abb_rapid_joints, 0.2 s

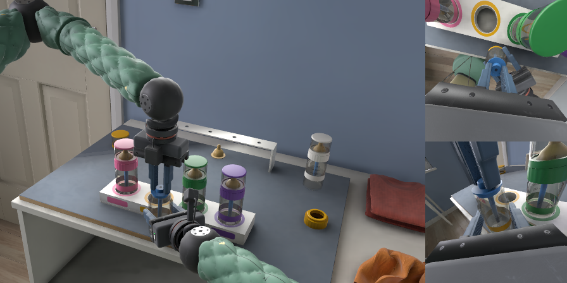R joints 86 56 -107 135 -16 -7 -89, 573 0 74, 27 94 -22, 96 -27 -1, 55. L joints 109 32 -100 124 -77 81 -66, 572 -1 145, 0 0 -100, 41 -91 0, 21. Torso joints 488. Base. Camera 64 -633 675, 65 61 -45, 71 -70 6
T_ROB_R: MoveAbsJ [86.2,55.6,-107.3,135.0,-16.2,-7.3,-88.6], vmax, fine, tool0;
T_ROB_R: g_MoveTo 54.7;
T_ROB_L: MoveAbsJ [109.1,31.6,-100.3,124.0,-76.9,80.9,-65.9], vmax, fine, tool0;
T_ROB_L: g_MoveTo 21.4;
Set_torso [487.8];
Set_base [0.0,0.0,0.0];

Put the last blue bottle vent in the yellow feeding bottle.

T_ROB_R: g_MoveTo 49.8;
T_ROB_L: MoveAbsJ [108.7,31.6,-100.6,124.2,-77.6,80.7,-65.7], vmax, fine, tool0;
T_ROB_L: g_MoveTo 17.9;
